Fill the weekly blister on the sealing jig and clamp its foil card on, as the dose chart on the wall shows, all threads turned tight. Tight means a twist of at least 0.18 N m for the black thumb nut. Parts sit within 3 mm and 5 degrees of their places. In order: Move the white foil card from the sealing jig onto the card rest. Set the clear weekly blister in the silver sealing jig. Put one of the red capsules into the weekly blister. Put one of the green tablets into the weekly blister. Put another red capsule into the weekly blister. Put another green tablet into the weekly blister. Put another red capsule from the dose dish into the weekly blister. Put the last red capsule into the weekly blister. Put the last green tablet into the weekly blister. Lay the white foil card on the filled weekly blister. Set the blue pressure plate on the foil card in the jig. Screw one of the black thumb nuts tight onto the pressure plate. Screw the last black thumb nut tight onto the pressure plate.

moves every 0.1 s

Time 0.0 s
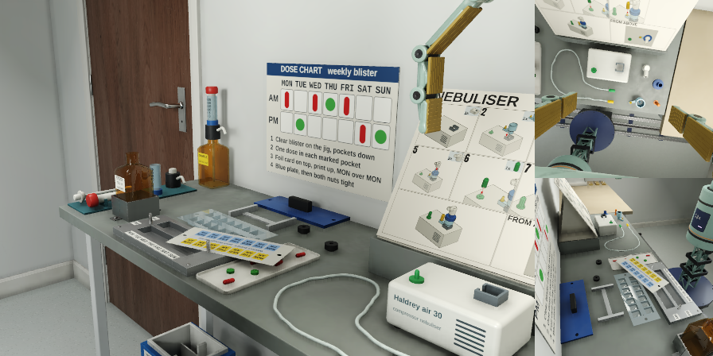C514 R567526392500600500567500426176e494352367

R500500500500500500460
R496502505500502500460
R491506512500504500460
R482511523500508500460
R475516532500511500460
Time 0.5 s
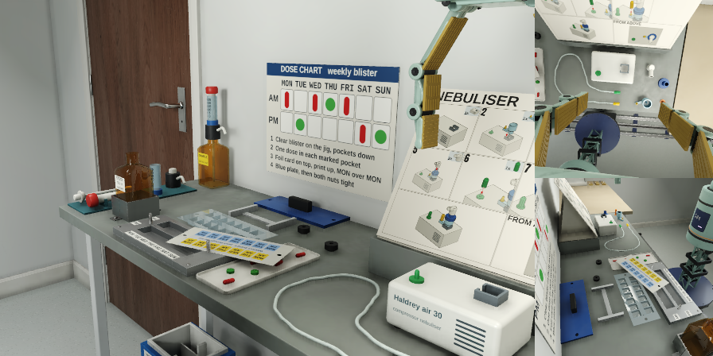C514 R562529399500600500561500421136e493352370

R467520541500514500471
R463523548501516500500
R460524550501517500500
R460524550502517500500
R460525551502518501500
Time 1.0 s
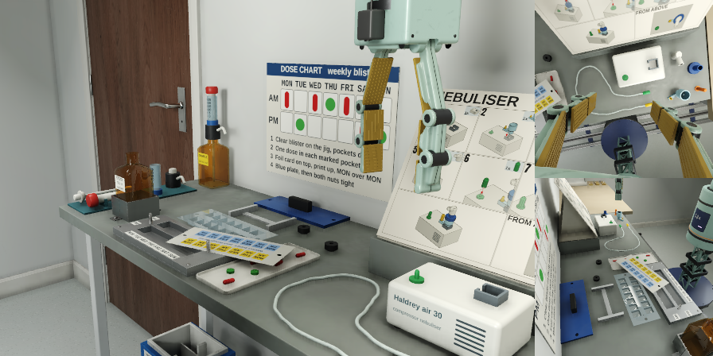C514 R542541423501600499535499406114e490355388

R460525551502518501500
R460525551502517501500
R459524550503517501500
R460524551503517501500
R460525551503517501500
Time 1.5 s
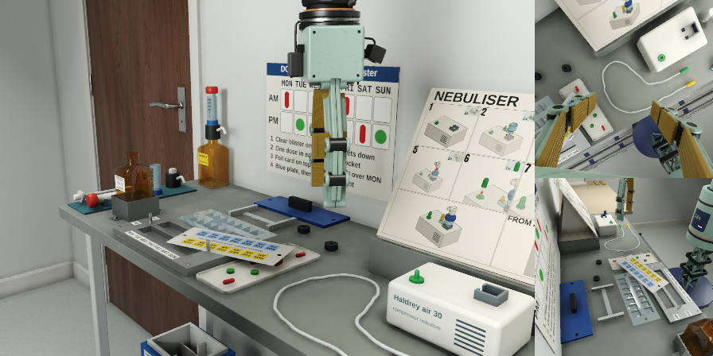C514 R522554449502600499504499400114e484362410

R460525551503517502500
R460525550503517502500
R460524551502517501500
R460525552502517501500
R461526550503516501500
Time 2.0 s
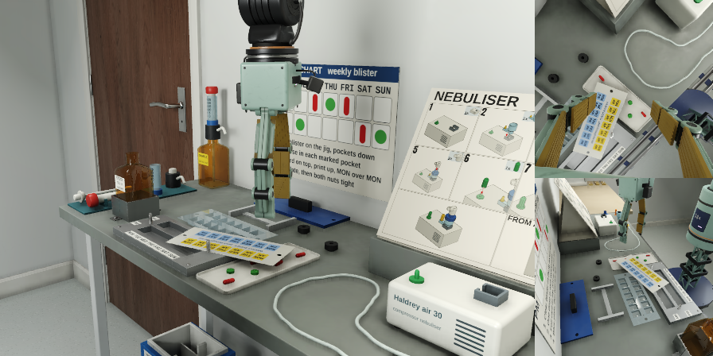C514 R501567475502600499472500404114e475373434

R465527545503515501500
R471529536503513502500
R480531527503510502500
R489528516503507501500
R494523508502505501500
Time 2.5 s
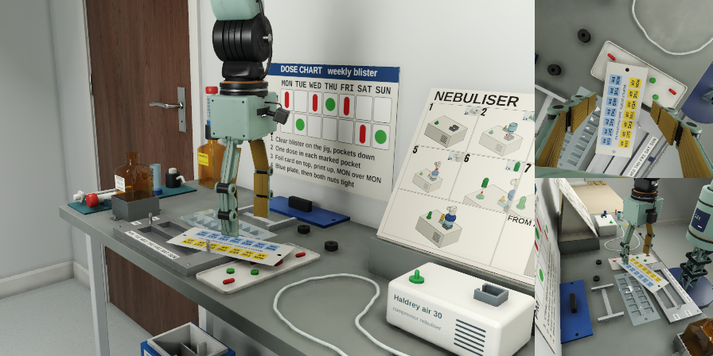C514 R489581489501600500455501411114e469386451

R498514503
R501506501
hold
R500500500501500500500
hold
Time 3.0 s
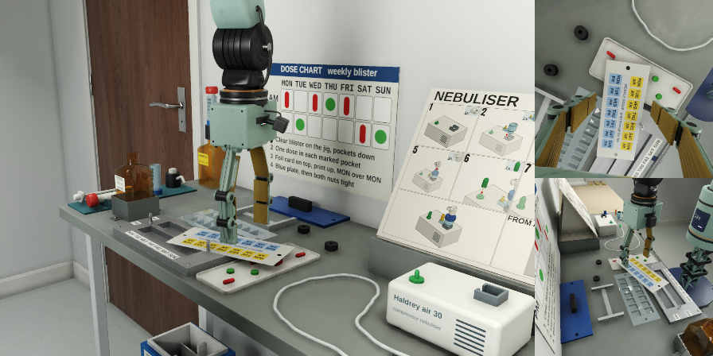C514 R489584490501600502453502412114e470389453

R500500500500500500493
R501505500
R501512500
R501517500
R501516501
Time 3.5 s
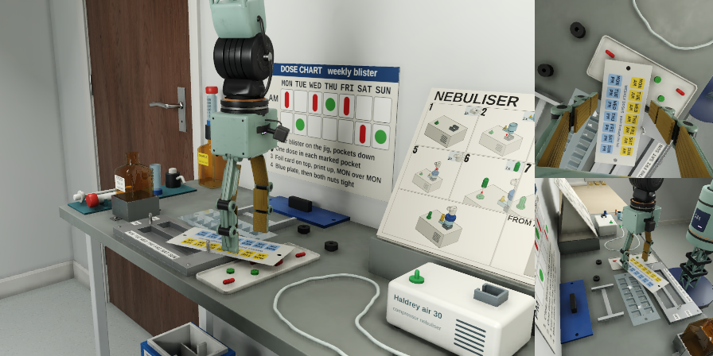C514 R489589490500600501453501412107e472392455

R501513500
R500511500
R500507500
R500503500501500499500
R500500500
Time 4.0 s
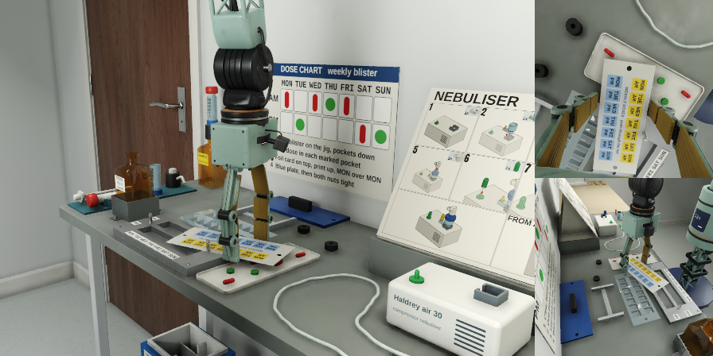C514 R490593490501600502453502412107e473396457

R500500500500500500490
hold
R500500500
hold
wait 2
R500500501
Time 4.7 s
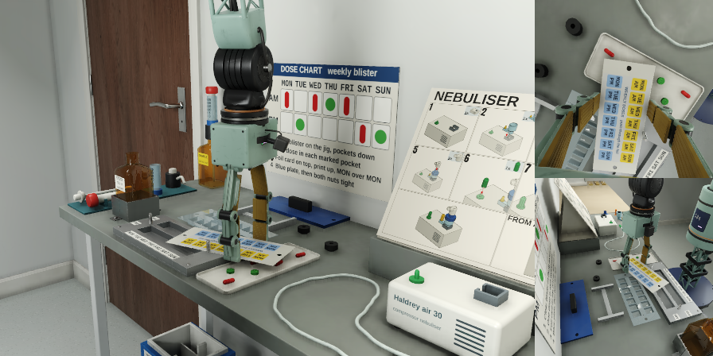C514 R490593490501600502453502412099e473396457

R501500502
R502500503
R502499504
hold
R502499504
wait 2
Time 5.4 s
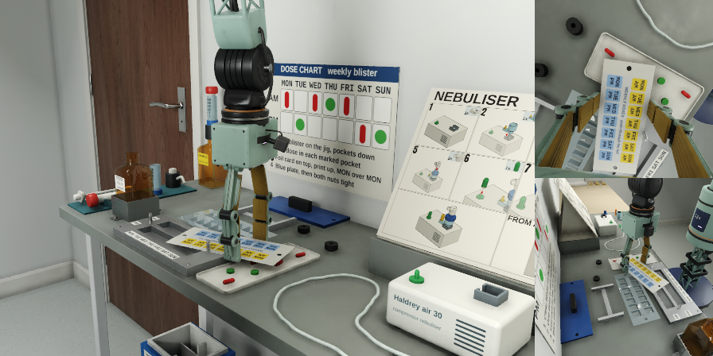C514 R490593490500600501454501411099e473396458

hold
R502499504501500500490
hold
hold
R502499503501501499500
hold
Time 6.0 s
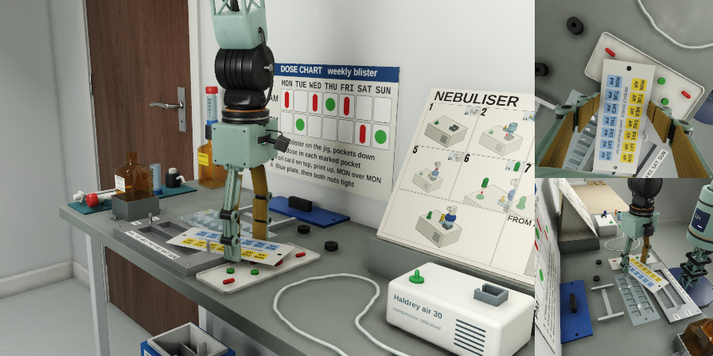C514 R490593490500600501454501411098e473396458

hold
R502500504
R503500504
R503499505
R504499506
R504499507
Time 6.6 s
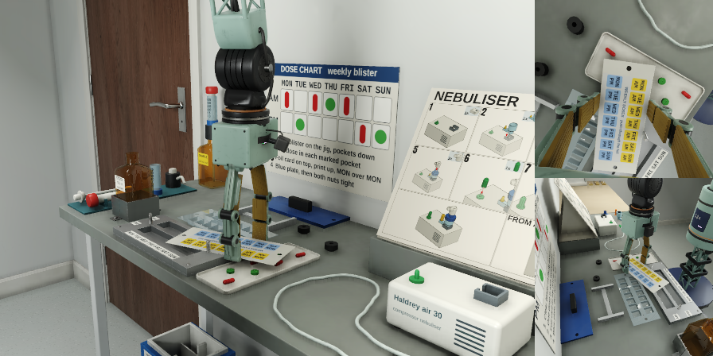C514 R490593490500600501455501411098e473396458

hold
R505499508
R505499509
hold
hold
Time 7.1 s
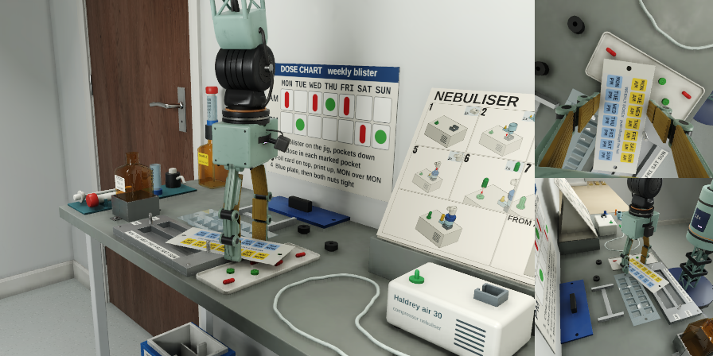C514 R490593490500600501455501411098e473396458

hold
hold
hold
hold
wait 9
R506499508
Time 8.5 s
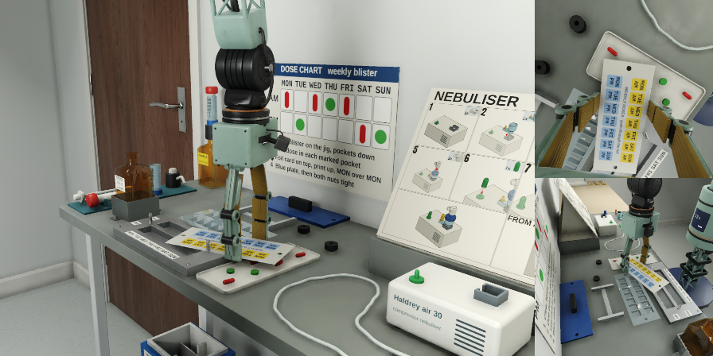C514 R490593491500600501456501410098e473396458

hold
hold
hold
hold
hold
R506499509
hold
hold
hold
hold
hold
hold
R506499509
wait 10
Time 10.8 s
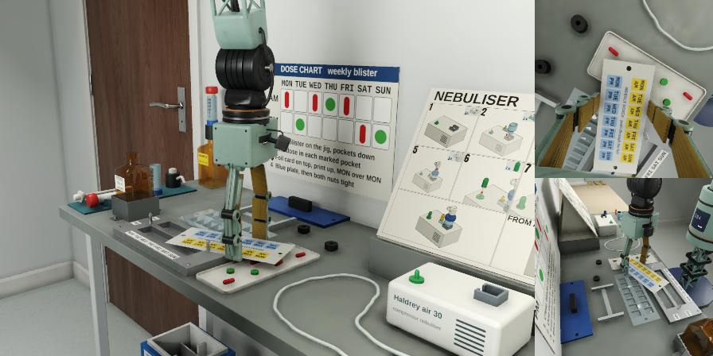C514 R490593491500600501457501410098e473396458

hold
hold
R506499509
hold
hold
hold
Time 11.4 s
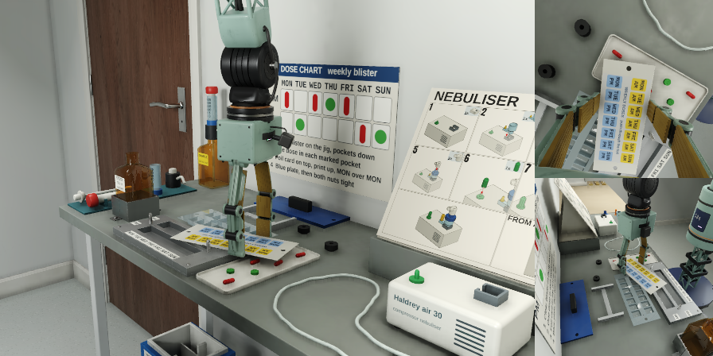C514 R491592493500600500454500411098e473396458

R500503501
hold
hold
hold
hold
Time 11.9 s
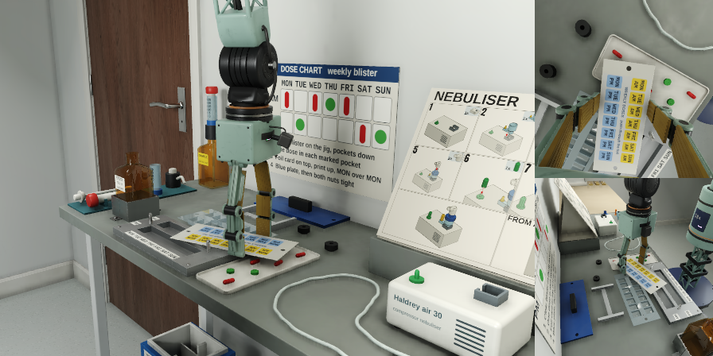C514 R491592493500600501454501411098e473396458

R501504502
hold
hold
hold
hold
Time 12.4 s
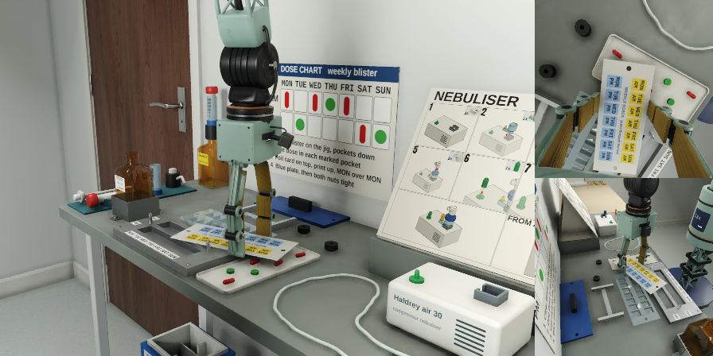C514 R491592493500600501454501411098e473396458

hold
hold
hold
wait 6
R500500500500500500500
hold
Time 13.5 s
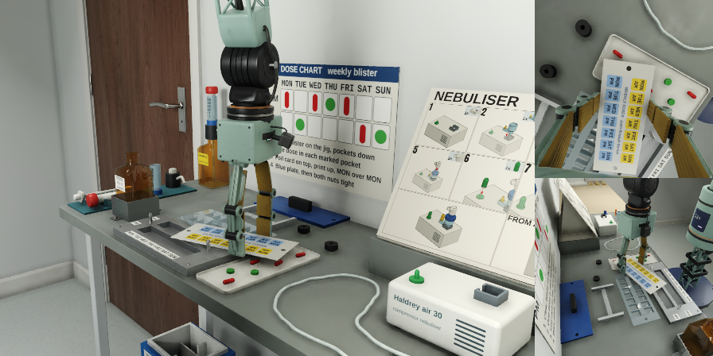C514 R492592494500600500454500411098e473396458

hold
hold
hold
R500500500500500500509
hold
hold
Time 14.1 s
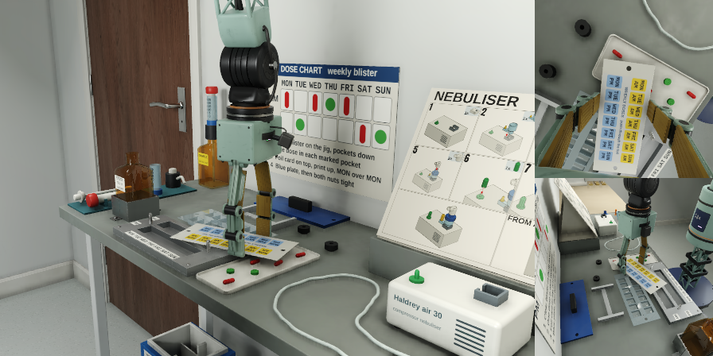C514 R491592493500600501454501411099e473396458

hold
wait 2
R501495503501496499500
R503489507501490499500
R505486516501478499500
R508489526500469499500
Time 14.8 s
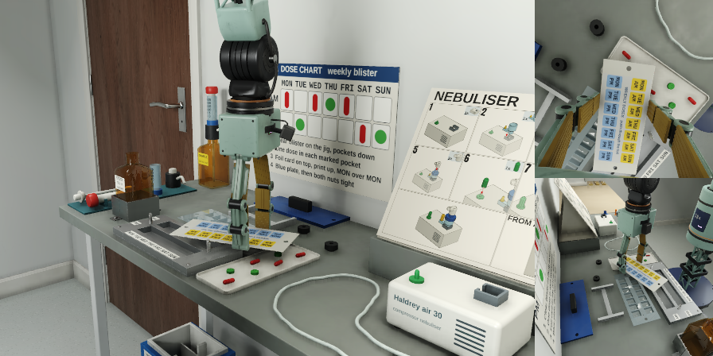C514 R493588496501600502468502405099e472394456

R509495534499464499500
R509499538500462499500
R507501540501461499500
R504501540501461499500
R502502540501462499500
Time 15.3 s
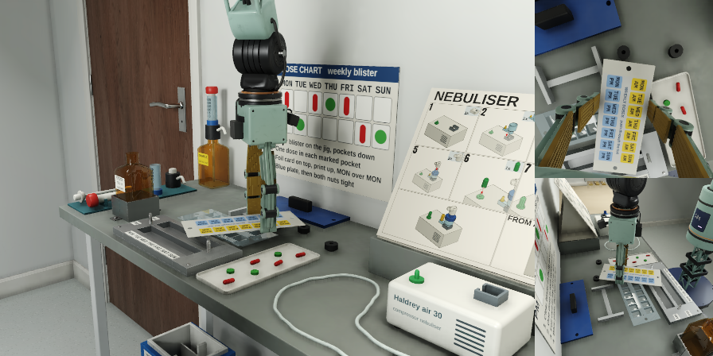C514 R496587515500600500536500407099e471400462

R502502538502462499500
R500502536502461499500
R498501536502461499500
R497501534501462499500
R497502532501462499500
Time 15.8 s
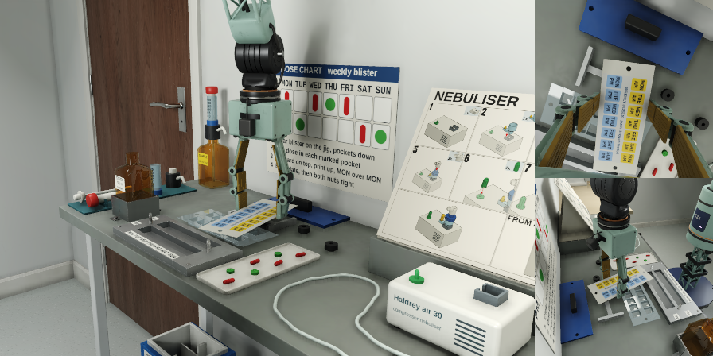C514 R496588534501600500588499452099e468409469

R496502530501461500500
R495501529501462500500
R495502527501462499500
R495501525501462499500
R495502522501461499500
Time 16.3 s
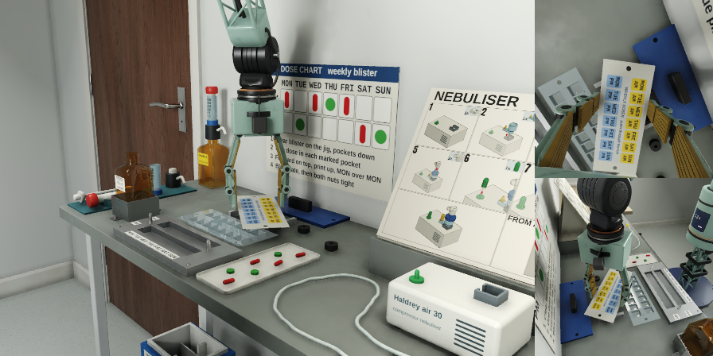C514 R493588549501600500598499520099e464416475

R495503520501462500500
R496506515501468500500
R497510509501475500500
R498512503501486500500
R499509501501494500500
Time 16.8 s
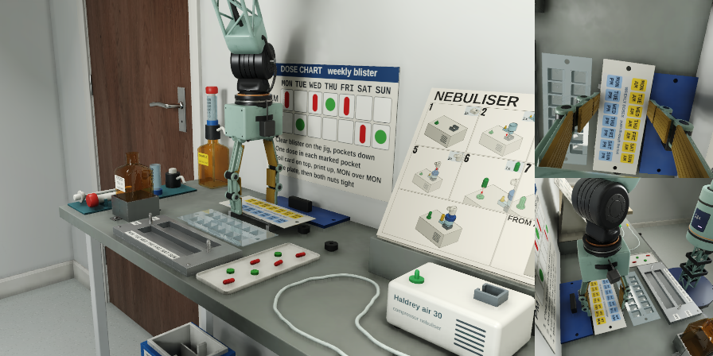C514 R491592556500600501576499566099e463422479

R500504500
hold
hold
R500500500500500500510
R500500500500500500508
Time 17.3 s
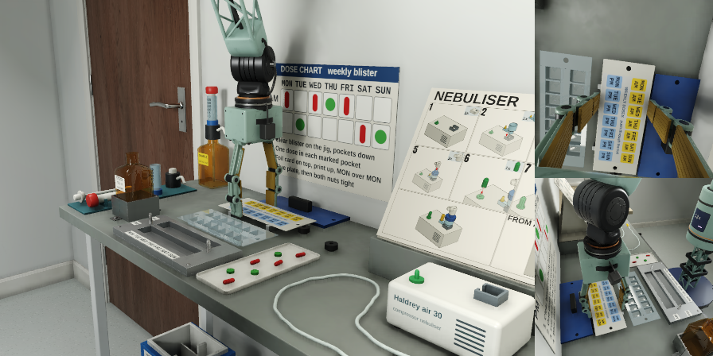C514 R491593556500600501575499567101e463423479

hold
hold
R500499500500500499500
R499491499499500498500
R497482496497500497460
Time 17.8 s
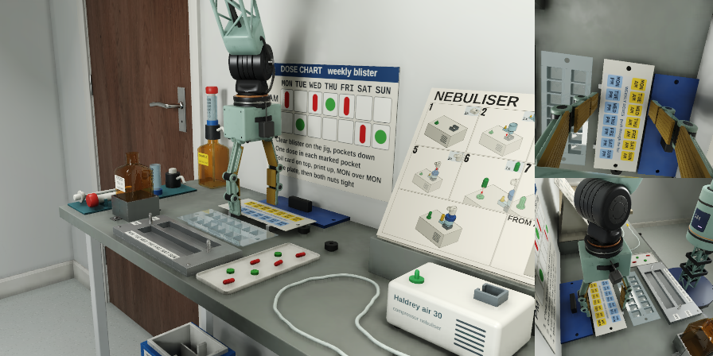C514 R491591555502600501575498567104e463422479

R489480484493500494460
R479486471488500490460
R470494460485500487460
R467497455483500486470
R470500457484500487500
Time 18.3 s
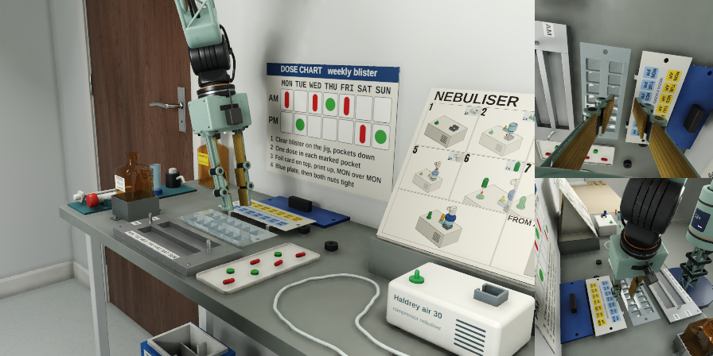C514 R479586538520596481574498567040e447414479

R476501466486500489500
R485505479490500492500
R493509490493501495500
R498508496
R500504499
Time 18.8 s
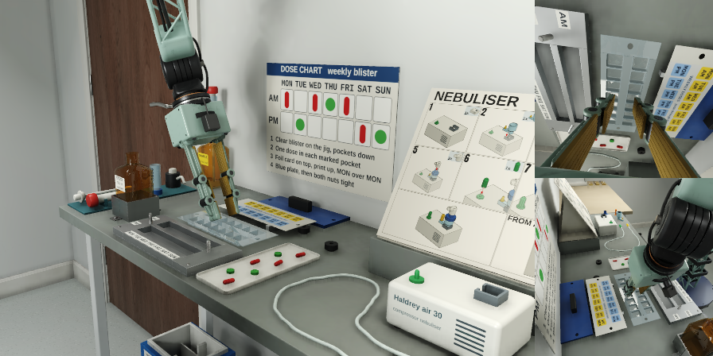C514 R474588530529591471575498567040e437418483

R500500500499500500500
hold
R500502500499500500492
R501506497
R502511495500499501500
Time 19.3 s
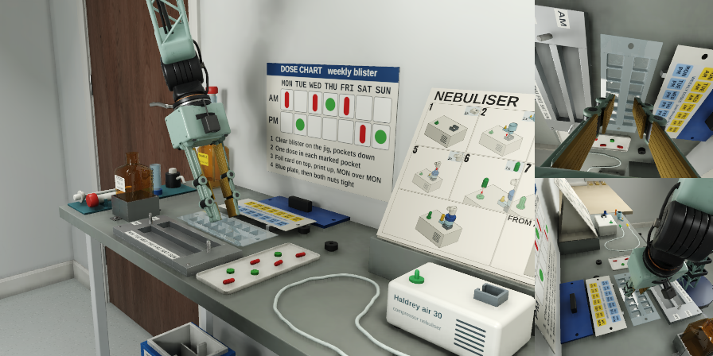C514 R474590530529591469575499567036e437420484

R503513494
R503510496
R502506498
hold
hold
R500501500500500500484
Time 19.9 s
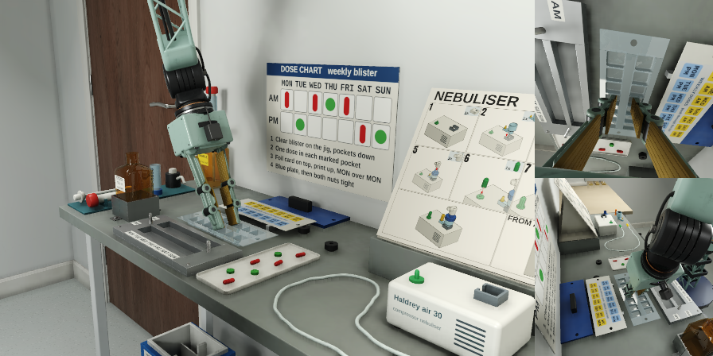C514 R475594528529591470574499567032e439421485

hold
hold
R500500501
hold
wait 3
R499490499
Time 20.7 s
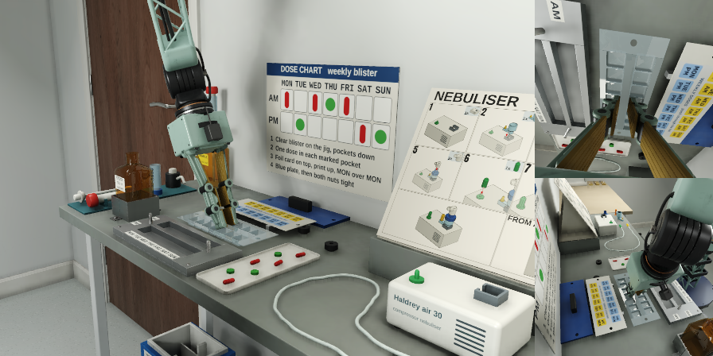C514 R475594528529591470574499567018e439422485

R496480496
R484476486
R471481474
R460486466
R457488461
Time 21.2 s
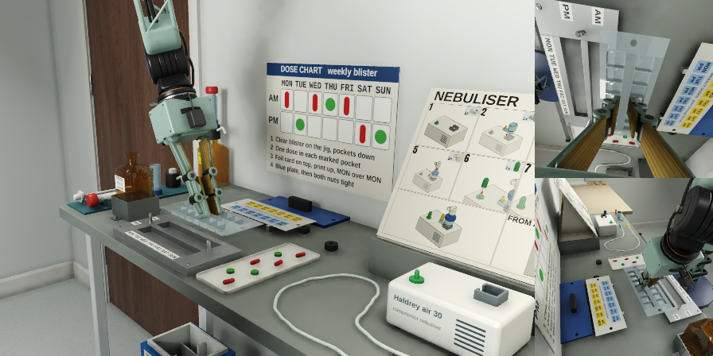C514 R465584519529591471574498568018e431409479

R461493465
R469496472
R482503484
R492509492
R499509498
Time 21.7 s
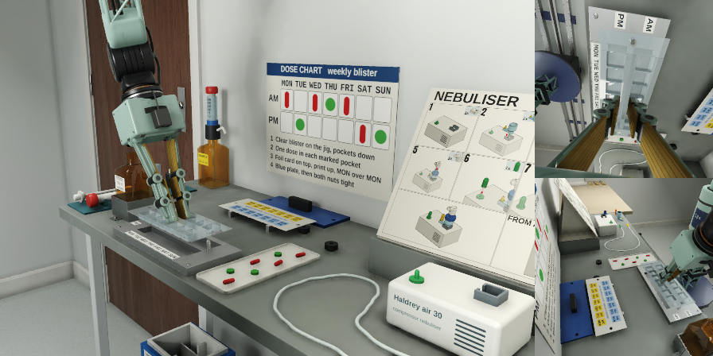C514 R452584507530591471574498568018e422403477

hold
hold
hold
hold
R499500500
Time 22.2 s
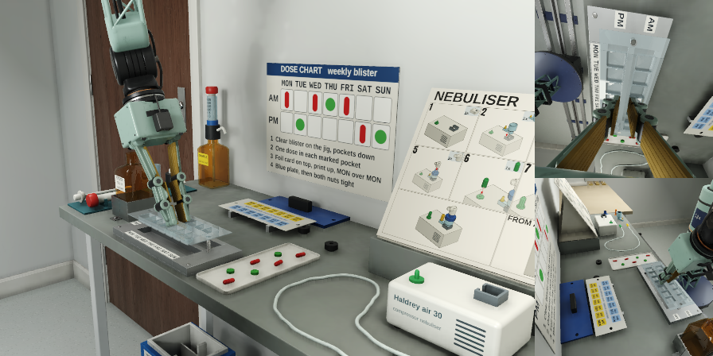C514 R452585507529591470574499567018e423404477

R499502500
R499503500
R500505500
R500505500
R500506500
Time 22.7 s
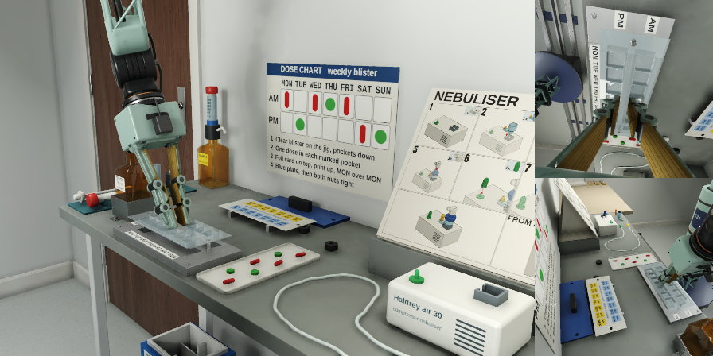C514 R451587507529591470574499567018e423405478

R500499500
hold
hold
hold
hold
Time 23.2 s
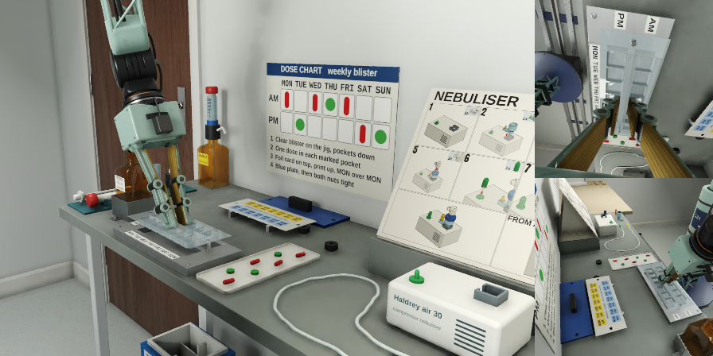C514 R451586507529591470574499567018e423405478

hold
R500497500
R500494500
R500494500
hold
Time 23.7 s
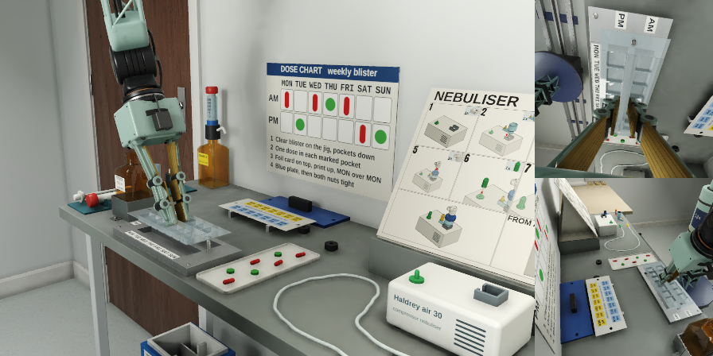C514 R451584507529591470574499567018e423403477

hold
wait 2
R500501500
R500503500
R500504500
R500505500
